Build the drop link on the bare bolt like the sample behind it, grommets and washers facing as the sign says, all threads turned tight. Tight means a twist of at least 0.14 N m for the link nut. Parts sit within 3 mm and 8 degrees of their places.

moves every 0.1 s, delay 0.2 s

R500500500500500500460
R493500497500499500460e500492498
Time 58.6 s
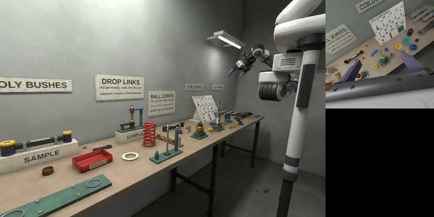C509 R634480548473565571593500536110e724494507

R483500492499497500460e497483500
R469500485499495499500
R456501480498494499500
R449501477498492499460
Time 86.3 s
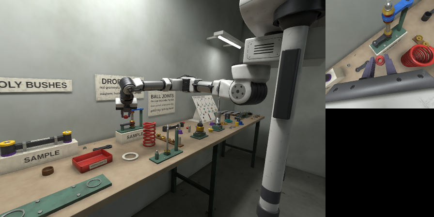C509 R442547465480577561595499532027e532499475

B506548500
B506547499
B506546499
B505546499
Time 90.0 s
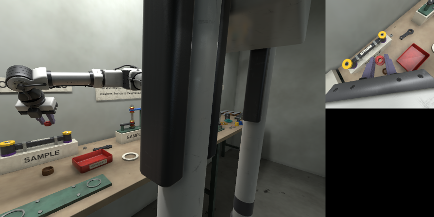C509 R384541407485576563597500523027e471490416

R556496513499511499500e541475506
R556497513500511499500
R556498512500511499500
R556498512500511500500
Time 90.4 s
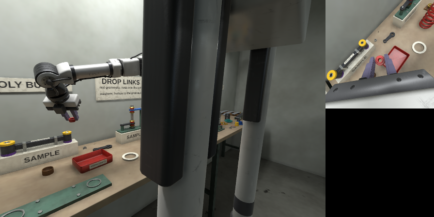C509 R404539413493576564599500511027e484480419

R556498512500510500500
R556499512500510500500
R556500512500511499500
R555500512500511499500
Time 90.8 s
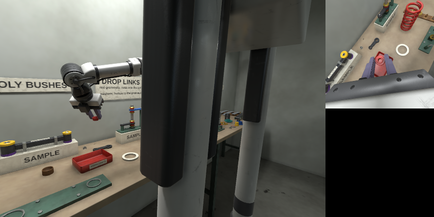C509 R431538420503576564600500494027e508478422

R555501511500510500500
R555501511499510500500
R555501511499510500500
R555501511500510500500
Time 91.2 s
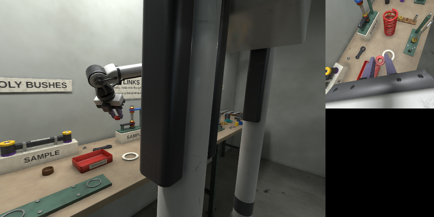C509 R454539426513577563598500480027e530477419

R555502511500510499500
R555502511500511499500
R554503511500511500500
R553504511500510500500
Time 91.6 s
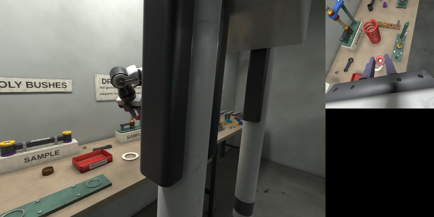C509 R477539432523577560594500465027e552477411

R550506510500509500500
R545508509500508500500
R530509506500505500500
R515509503500503499500
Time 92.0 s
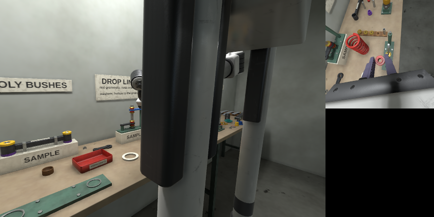C509 R498542437530577556588500453027e569479399

R505507501
R502504501
hold
hold
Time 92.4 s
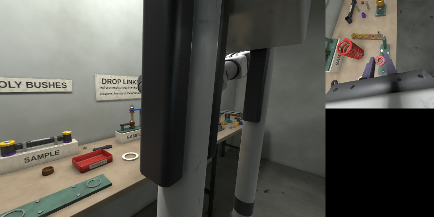C509 R502545438532577556587499451027e571480397

hold
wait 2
R507500507
R514501513
R515501515
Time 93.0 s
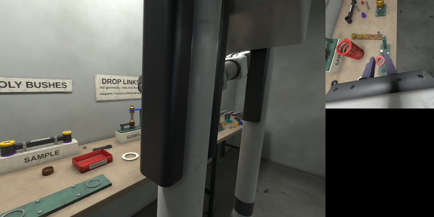C509 R503545439532577556587499451027e572480396

R512502512
R507503507501500500500
R504505503
R501505501
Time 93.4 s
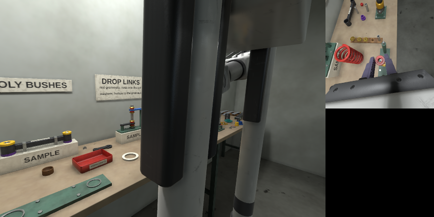C509 R508546444532577556587500451027e576481393

R500506501
R500508500
R500512500
R499523500
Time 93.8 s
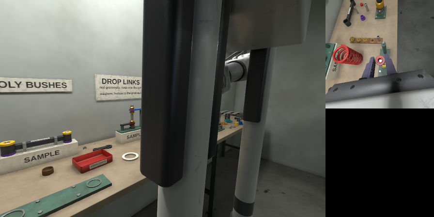C509 R508548445532576556587500451027e576482393

R500535500
R500543500
R499546500
R499547500
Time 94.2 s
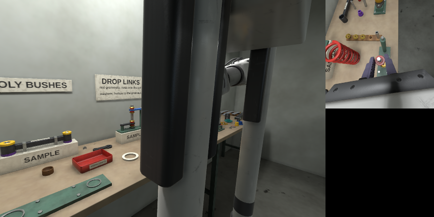C509 R508559445532576556587500451027e575487396

R499544500
R499536500
R499526500
R499517500500500501500
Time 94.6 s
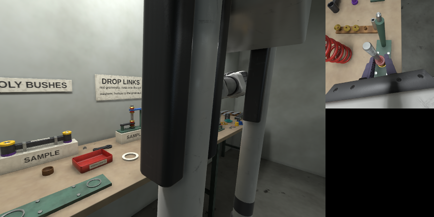C509 R508580445532576556587499450027e572501401

R499511500
R499506500
hold
hold
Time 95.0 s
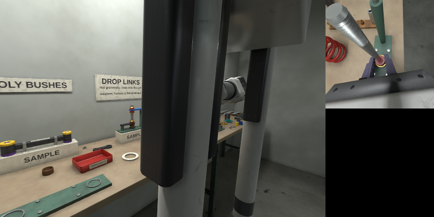C509 R508585445532576556587500450027e572504401

R499500500499500500515
hold
hold
R499500500500500501500
hold
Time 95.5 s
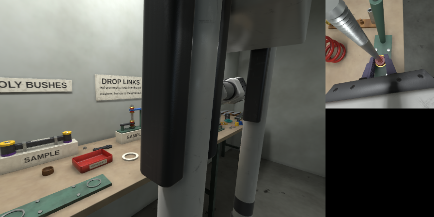C509 R508585445533576556587499450027e572504402

hold
R500497500
R500488500
R501476500
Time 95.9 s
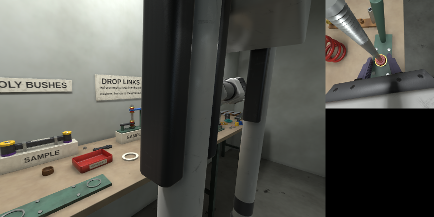C509 R508585445532577556587500450042e572504401

R501460500
R499449500e503467492
R497444501
R493445502500501500496
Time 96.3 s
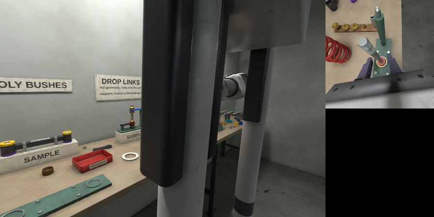C509 R508573445532577556587500450042e574495399

R486447503499502501500
R478452504498503501500
R466465506497504502500
R454479509497505502500
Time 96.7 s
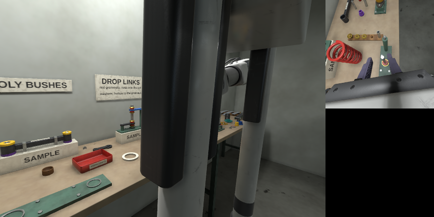C509 R504550445532578554586501449042e571484399

R447492510496506503500e449489537
R445498510496506503500e445485533
R445500510496506504500e446493529
R444501510496506504500
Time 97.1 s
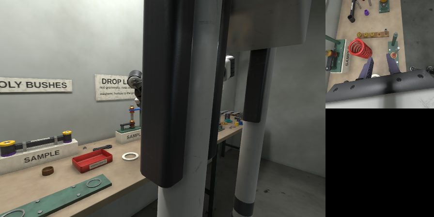C509 R487542447533581548582500443038e557481409

R444502510496506504500
R444501510496506504500
R444501509496506504500e447497512
R444500510496506505500e446495508
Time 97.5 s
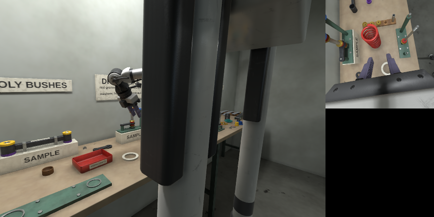C509 R460542451533586539576500435038e528482421

R444499510497506505500
R444501510497506505500
R445504510497506505500
R446509510497505505500
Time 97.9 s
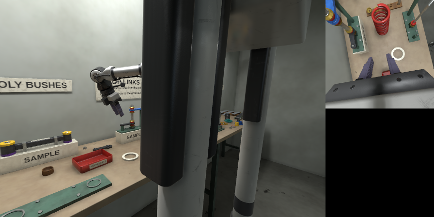C509 R436542454531590530569500428038e505482423

R454523509497504504500
R465538507498503503500
R478550505499502502500
R486554503500501502500
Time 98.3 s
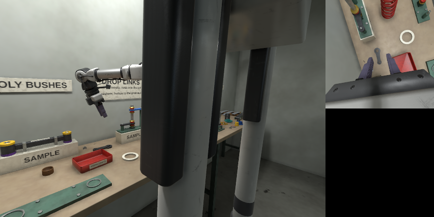C509 R417546456528593523564500423038e489487422

R493554502
R497549501
R499536501
R500522501
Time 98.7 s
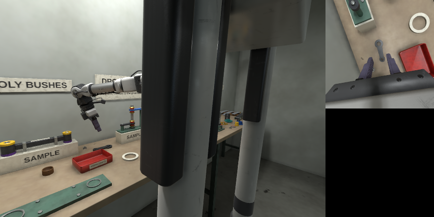C509 R410568457527594522562500422038e481500421

R500510500
R500504500
R500501500
hold
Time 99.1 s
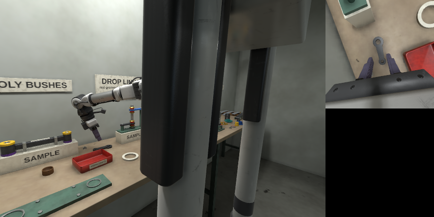C509 R409579457527594522563501422038e479506421

hold
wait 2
R500511499
R500522499499500500500
R500528499
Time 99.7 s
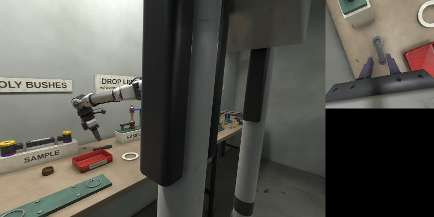C509 R409579457526594522563501422038e479506421

R500527500
R499522499
R499515499
R500507500
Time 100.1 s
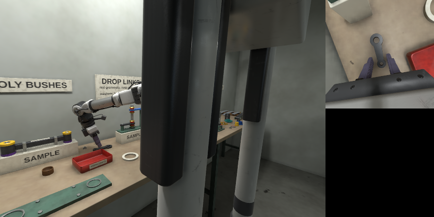C509 R409591457527594521563500422038e477512420

hold
hold
R500500500500500500462
hold
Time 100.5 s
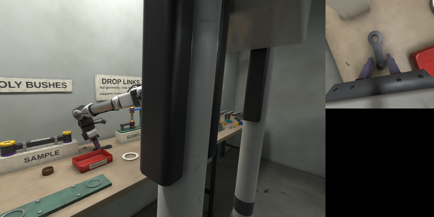C509 R409593457527594521563500422038e477513420

hold
hold
hold
hold
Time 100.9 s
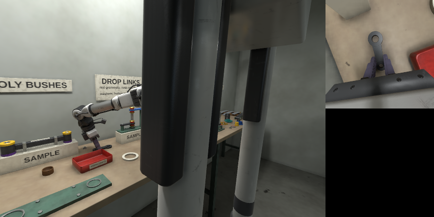C509 R409593457527594521563500422021e477513420

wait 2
R500489500
R500476500
R502460500
R504450499
R508445499
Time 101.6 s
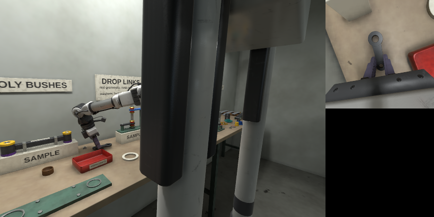C509 R409589457526594521563500422021e478511420

R512446497
R517448495
R522450494500499499500
R530455493500498499500
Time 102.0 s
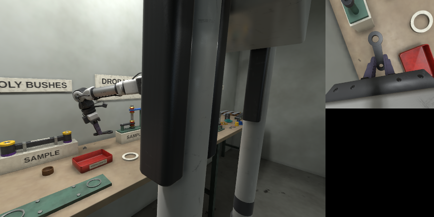C509 R413565456526594521563500422021e487495423

R536461491
R543468489500499500500e547482500
R547475487500499500500
R550483487499498500500
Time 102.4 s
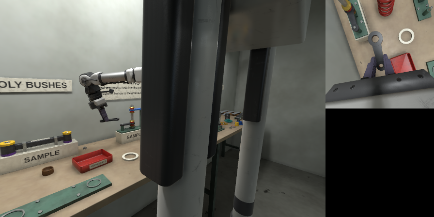C509 R426547453526594522564500424021e503485424

R552489486499498499500
R553495486499498499500
R554499486500498500500
R554501486500498500500
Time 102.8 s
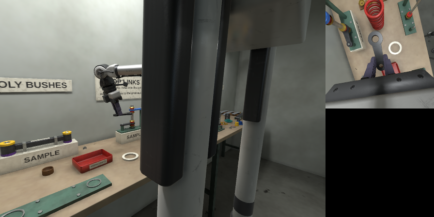C509 R448540448525594523567500425021e526480421

R553502485
R553503486500498499500
R552504486e550504473
R549506487499498500500e546506472
